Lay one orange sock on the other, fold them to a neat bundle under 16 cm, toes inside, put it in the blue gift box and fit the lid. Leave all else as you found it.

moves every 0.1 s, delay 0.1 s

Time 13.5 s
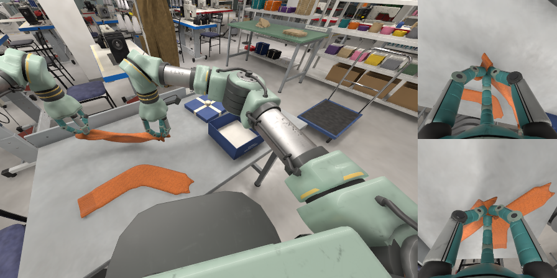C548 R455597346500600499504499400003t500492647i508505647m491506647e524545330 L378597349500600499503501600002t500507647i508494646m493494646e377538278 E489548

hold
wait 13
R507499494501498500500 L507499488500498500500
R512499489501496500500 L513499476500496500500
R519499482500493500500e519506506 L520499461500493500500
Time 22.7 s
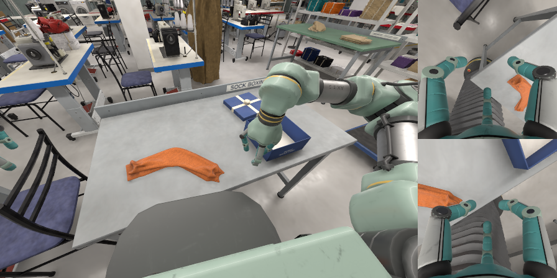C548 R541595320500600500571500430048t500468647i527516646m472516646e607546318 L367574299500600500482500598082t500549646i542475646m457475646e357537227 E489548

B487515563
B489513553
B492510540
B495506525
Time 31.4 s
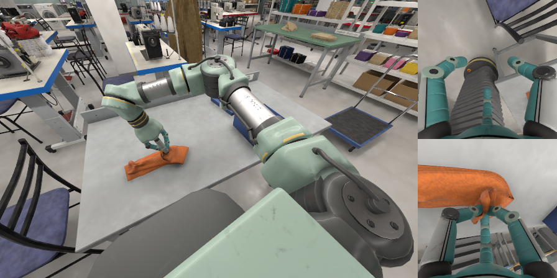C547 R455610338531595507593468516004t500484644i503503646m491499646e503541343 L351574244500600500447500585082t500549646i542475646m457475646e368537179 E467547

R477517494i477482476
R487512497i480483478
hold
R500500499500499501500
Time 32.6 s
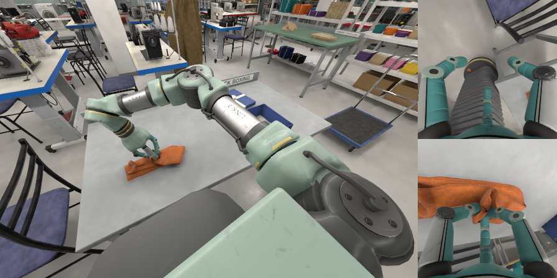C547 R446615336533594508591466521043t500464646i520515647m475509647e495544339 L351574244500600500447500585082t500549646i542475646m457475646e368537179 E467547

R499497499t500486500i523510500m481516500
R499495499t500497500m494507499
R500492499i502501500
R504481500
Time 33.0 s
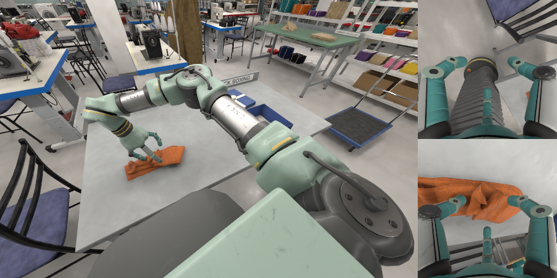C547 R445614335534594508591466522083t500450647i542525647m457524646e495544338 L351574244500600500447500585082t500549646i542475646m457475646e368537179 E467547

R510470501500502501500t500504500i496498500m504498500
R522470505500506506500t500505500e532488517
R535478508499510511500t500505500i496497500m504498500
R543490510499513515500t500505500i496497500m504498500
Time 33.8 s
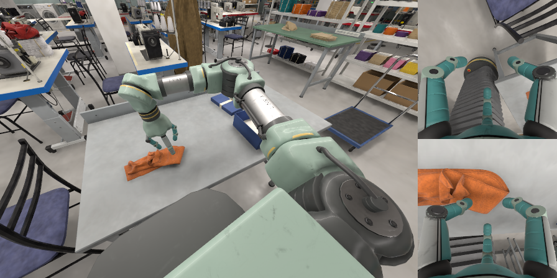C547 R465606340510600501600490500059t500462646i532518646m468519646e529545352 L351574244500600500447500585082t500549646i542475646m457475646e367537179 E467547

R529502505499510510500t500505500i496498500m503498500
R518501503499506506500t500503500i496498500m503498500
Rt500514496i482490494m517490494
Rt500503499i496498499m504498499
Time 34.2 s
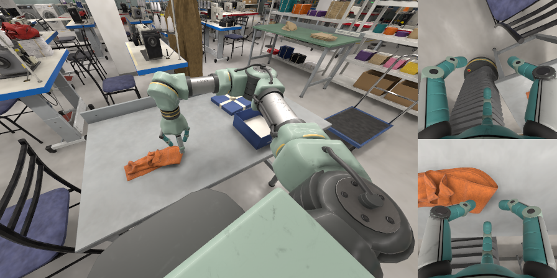C547 R472607342500600500600500491039t500471645i523513645m476514645e541549354 L350574244500600500447500585082t500549646i542475646m457475646e367538179 E467547

Rt500497501i505503502m496502502
hold
hold
R503510499
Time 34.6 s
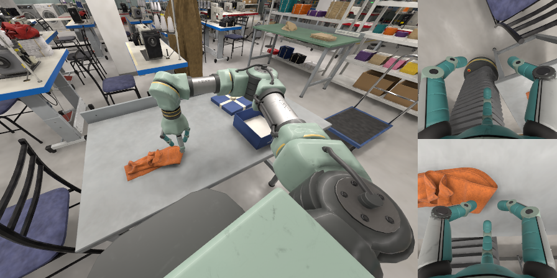C547 R472607342500600500600500491047t500469646i527516647m473515647e541549354 L351574244500600500447500585082t500549646i542475646m457475646e367538179 E467547

R504521499500501500500
R505531499
R505532499
R504528499
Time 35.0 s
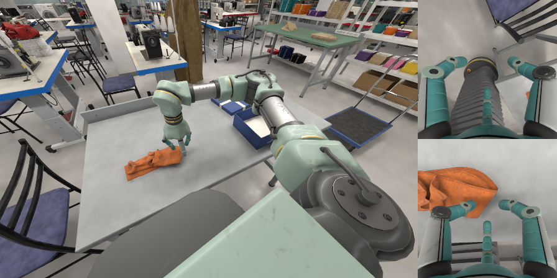C547 R473615342501600499600499490048t500468646i528516647m473516647e542555354 L351574244500600500447500585082t500549646i542475646m457475646e367538179 E467547

R503522499
R502512499
hold
hold
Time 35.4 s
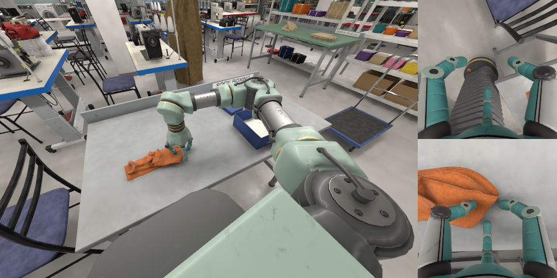C547 R473621341500600500600500490047t500469646i528516647m473516647e543558354 L351574244500600500447500585082t500549646i542475646m457475646e367538179 E467547

R501501500500501500500t500499501
hold
Rt500498501
hold
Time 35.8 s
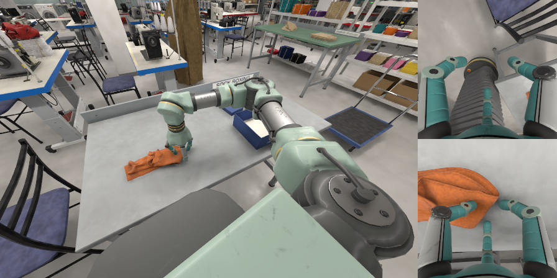C547 R473621342500600500599500489047t500469646i528516647m473516647e543558354 L351574244500600500447500585082t500549646i542475646m457475646e367538179 E467547

hold
Rt500497501
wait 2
Rt500503501i495497500m504498500
Rt500504501
Rt500504500i495497500m504498500
R502501499t500506500i495497500m504498500
Rt500506500i495497500m504498500
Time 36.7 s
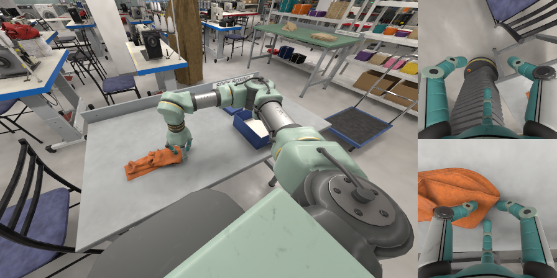C547 R473621342500600500599500489038t500472647i523513647m476514647e543558354 L351574244500600500447500585082t500549646i542475646m457475646e367538179 E467547

Rt500505500i495497500m504497500
Rt500505500i495497500m504497500
Rt500505500i495497500m504497500
Rt500505500i495497500m505498500
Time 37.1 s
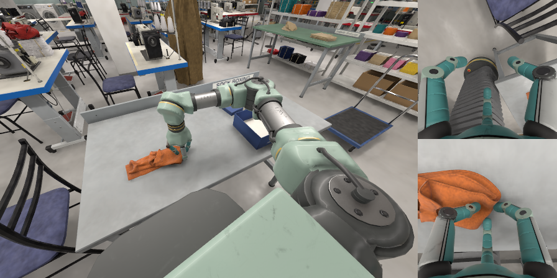C547 R473621342500600500599500489025t500479647i516510647m481510647e543558354 L351574244500600500447500585082t500549646i542475646m457475646e367538179 E467547

Rt500505500i495497500m505498500
Rt500505500i495497500m505498500
Rt500506500i494497500m505497500
Rt500506500i494496499m505497500
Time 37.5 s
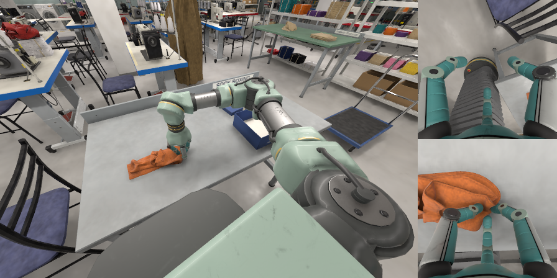C547 R473621342500600500599500489016t500483647i512507648m486509647e543558354 L351574244500600500447500585082t500549646i542475646m457475646e367538179 E467547

Rt500500499i494496499m505497500
Ri493496498m505496499
Ri494496499m506496499
Ri494496499m506496499
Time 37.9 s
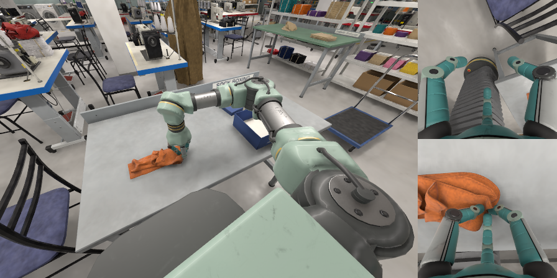C547 R473621342500600500599500489006t500484646i507504647m492505647e543558354 L351574244500600500447500585082t500549646i542475646m457475646e367538179 E467547

Rt500499500i494496499
Rm505497500
Rm506497499
Rt500502500i493496496m506497497
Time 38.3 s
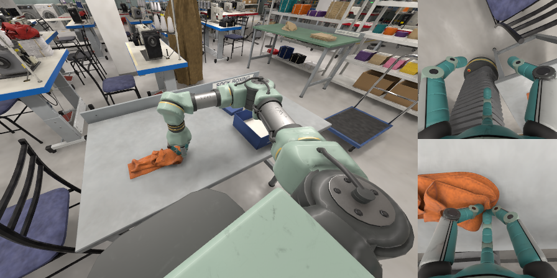C547 R473621342500600500599500489004t500483646i505503649m494503648e543558354 L351574244500600500447500585082t500549646i542475646m457475646e367538179 E467547

Rt500512495i479489486m518490487
Rt500522488i469483473m528484475
Rt500525485i464481466m533483469
Ri464482467
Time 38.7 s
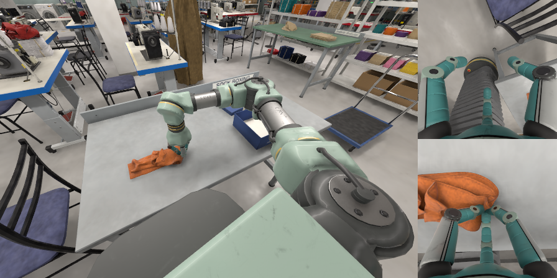C547 R473621342500600500599500489000t500487645i505501648m495500647e543558354 L351574244500600500447500585082t500549646i542475646m457475646e367538179 E467547

Rt500523486
Rm532485471
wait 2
R496489498500497499500
R490478496500494499500
R482467495501491498500
R478462494501489497500
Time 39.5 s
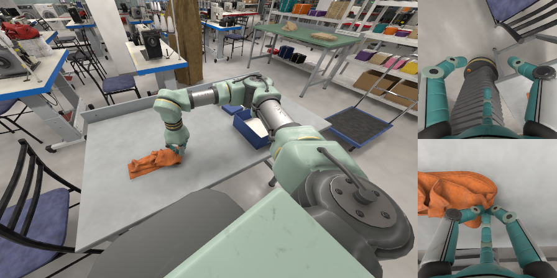C547 R470616341502600500600498495000t500487645i505501648m495500647e539554354 L350574244500600500447500585082t500549646i542475646m457475646e367538179 E467547

R474461492501487496500
R472464491501485495500
R470469491501484495500
R470474491502483495500
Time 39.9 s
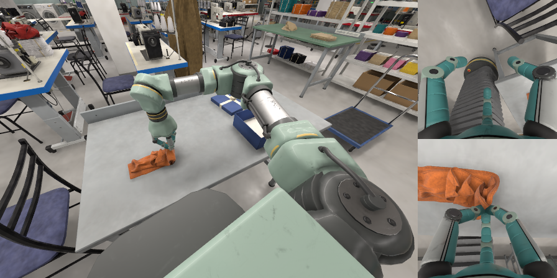C547 R461604338507600502599493511000t500487645i505501648m495499646e526543351 L351574244500600500447500585082t500549646i542475646m457475646e367538179 E467547

R469478491502483495500
R469480491502482495500
R470483491501482495500
R471486491501483495500m532485471
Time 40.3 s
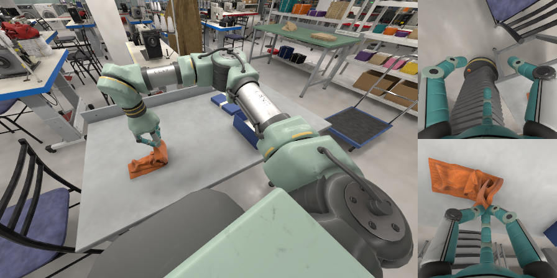C547 R449596335513599506593486534000t500487645i505501648m495499646e512535346 L351574244500600500447500585082t500549646i542475646m457475646e367538179 E467547

R472492490501483495500
R472497490501483495500
R474503489500483495500
R475507489500484495500
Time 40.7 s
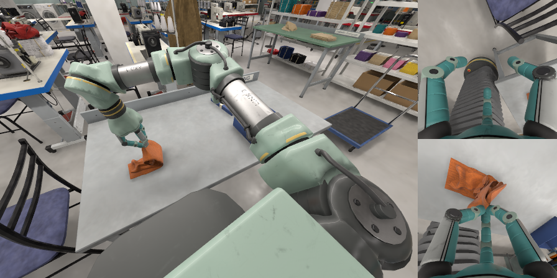C547 R440596332517598509585480549000t500487645i505501648m495499646e500531339 L351574244500600500447500585082t500549646i542475646m457475646e368537179 E467547

R476511489500484495500
R477514489500484494500
R477515489500484494500
R477516489500485494500
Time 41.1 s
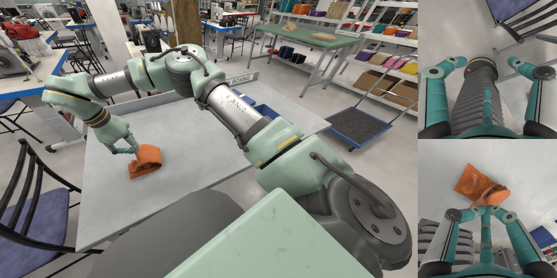C547 R432600329522597513572475564000t500487645i505501648m495498646e488533331 L351574244500600500447500585082t500549646i542475646m457475646e368537179 E467547

R477519488500487496500
R479523488500490497500
R483524489
R488521492
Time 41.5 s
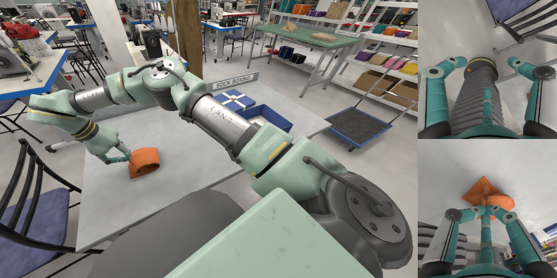C547 R424609325525596516562472573000t500488645i505501648m496498646e479538324 L351574244500600500447500585082t500549646i542475646m457475646e368537179 E467547

R493514495500499500500
hold
hold
hold
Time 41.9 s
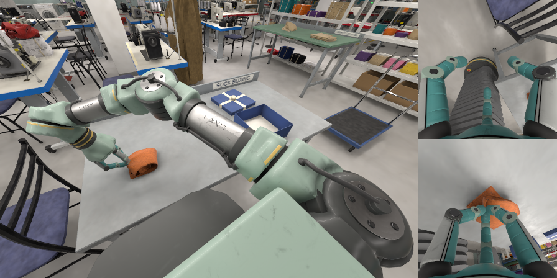C547 R422612324525595516561472574000t500488645i505501648m496498646e476541322 L351574244500600500447500585082t500549646i542475646m457475646e368537179 E467547

hold
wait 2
R501498499t500521487m531486472
R500497498t500510493i477488480m519493484
Rt500486501i507505496m490510499
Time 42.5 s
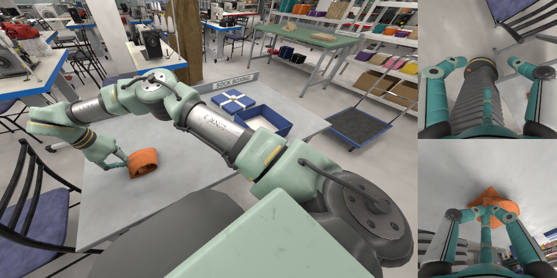C547 R422612324525596516561472574000t500488644i505502648m496498646e476541321 L351574244500600500447500585082t500549646i542475646m457475646e368537179 E467547

R499497498t500467502i528517499m471521501
R499497498t500463503i536521500m462526502
R499496498t500476501i532519501m469520502
R500496498
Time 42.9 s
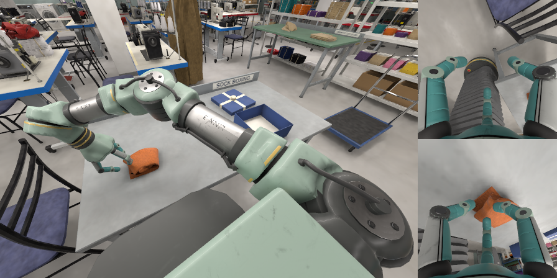C547 R421611323525595516562472574062t500455647i531517647m468518647e476541320 L351574244500600500447500585082t500549646i542475646m457475646e368537179 E467547

R502495498i507505500m494504500
R508490501
R515483505e511492511
R521479508499503502500
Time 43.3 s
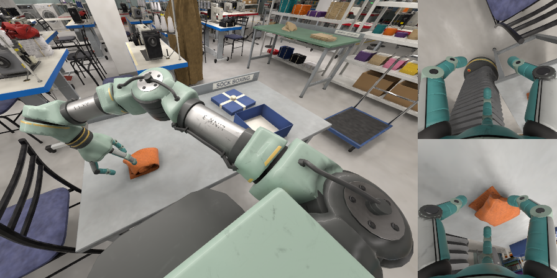C547 R422609323525595516561472574082t500451647i542525647m458524647e477539322 L351574244500600500447500585082t500549646i542475646m457475646e368537179 E467547

R523479509497506505500t500501500i499499500m501499500
R521484508496509508500i500499500m500500499
R517490506496511510500m500500499
R514494504496512510500m499500500
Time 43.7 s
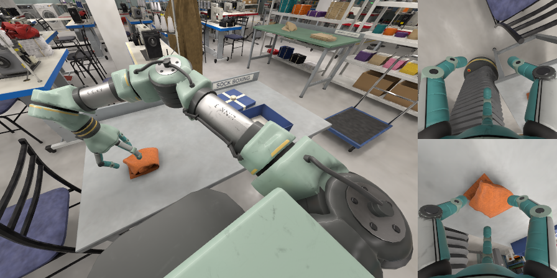C547 R428603326520597511568478570081t500451647i542524647m458524646e487536331 L351574244500600500447500585082t500549646i542475646m457475646e368537179 E467547

R513496504495512511500i499500499m500500501
R512497504495512511500
R512497504495512511500m501500500
R511497503496511509500
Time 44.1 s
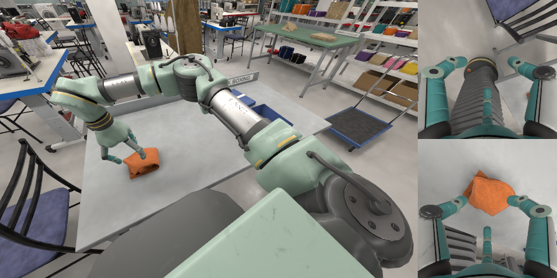C547 R432602327508600504579491560081t500451647i541524646m458524647e498539339 L351574244500600500447500585082t500549646i542475646m457475646e368537179 E467547

R509497502497509508500
R506497501
hold
hold
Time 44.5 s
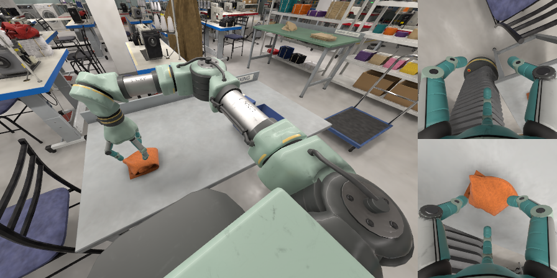C547 R434602328500600500585499552080t500451647i541524646m459524647e503541343 L351574244500600500447500585082t500549646i542475646m457475646e367537179 E467547

R502499500
hold
hold
hold
R502510502
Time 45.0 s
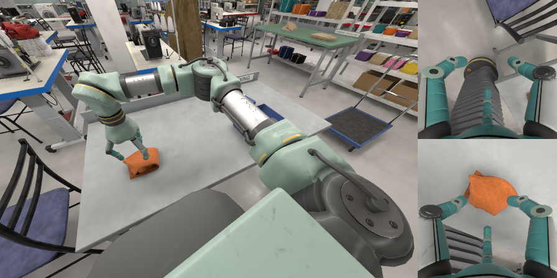C547 R434602328500600500585500552080t500451647i541524646m459524647e503541343 L351574244500600500447500585082t500549646i542475646m457475646e367537179 E467547

R502521504
R503529505
R503529505
R503526503
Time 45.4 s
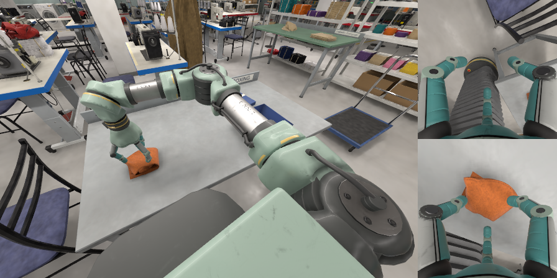C547 R435610330500600500585499552080t500451647i541524646m458524647e504546344 L351574244500600500447500585082t500549646i542475646m457475646e368537179 E467547

R502522501
R501518499
R501515499
R501510499
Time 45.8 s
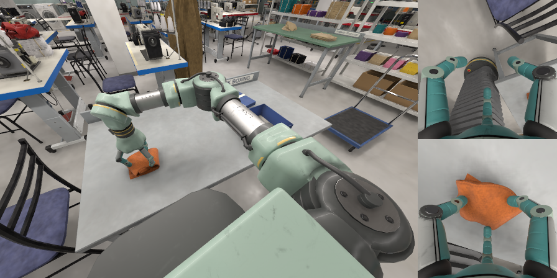C547 R435617330500600500585500552080t500451647i541524646m459524647e503551344 L351574244500600500447500585082t500549646i542475646m457475646e368537179 E467547

hold
hold
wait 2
R502500500
R502501500
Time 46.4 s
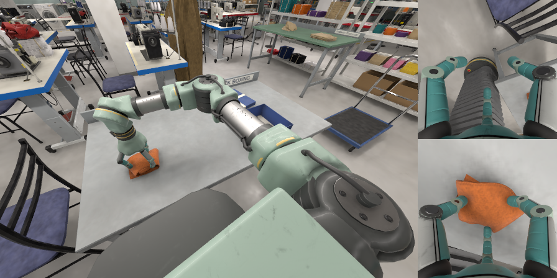C547 R435619330500600500585500552080t500452647i541524646m459524647e503552344 L351574244500600500447500585082t500549646i542475646m457475646e368537179 E467547

R501502500
Rt500504500i497498500m504498500
R501501499t500505500i496497500m504497500
Rt500505500m504497500
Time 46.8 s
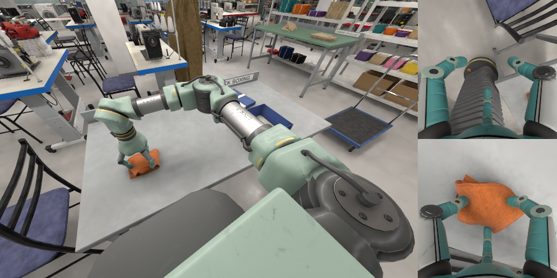C547 R435619330500600500585500552074t500455647i539522646m461522647e503553344 L351574244500600500447500585082t500549646i542475646m457475646e367537179 E467547

R502501499t500505500i496498500m504497500
R502501500t500505500i496498500m504498500
R501501500t500505500i496498500m504498500
R501501500t500505500i496498500m505498500
